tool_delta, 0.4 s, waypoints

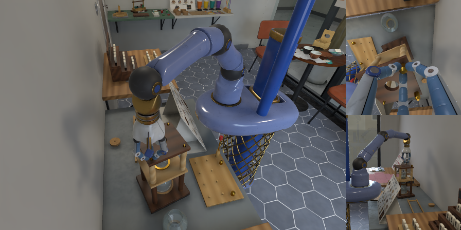R -60 481 385, -1 100 1, -91 -1 41, 12, tips 0 -14 146, 12 7 146, -13 7 146. Base. Camera 815, 1 64 77, 100 -2 0

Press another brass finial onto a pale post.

R500500510500500500488t500510495i488492493m514493491
